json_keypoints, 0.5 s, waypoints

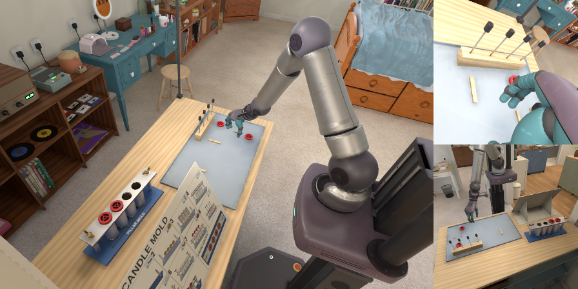R 454 -331 134, 0 0 -100, 79 -61 0, 54, tips 15 13 124, 24 81 125, 7 81 125, -10 40 66, -21 39 60. Base. Camera 279 539 891, 20 -69 -70, -93 -35 8
{"arm": {"points": [454.5, -331.3, 254.3, 425.2, -308.7, 134.4, 483.5, -353.8, 134.3], "thumb": [14.6, 12.6, 124.1], "index": [23.8, 81.3, 125.3], "middle": [6.5, 81.2, 124.9], "ring": [-10.0, 40.0, 65.8], "little": [-21.3, 39.3, 59.8]}, "base": [0.0, 0.0, 0.000]}

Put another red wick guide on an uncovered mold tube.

{"arm": {"points": [395.0, -459.7, 195.7, 371.3, -431.2, 75.7, 418.2, -488.9, 75.7], "thumb": [14.7, 12.6, 124.1], "index": [23.6, 82.1, 125.4], "middle": [6.5, 81.4, 124.9], "ring": [-10.0, 39.9, 65.7], "little": [-20.9, 39.3, 59.5]}, "base": [0.0, 0.1, 0.000]}
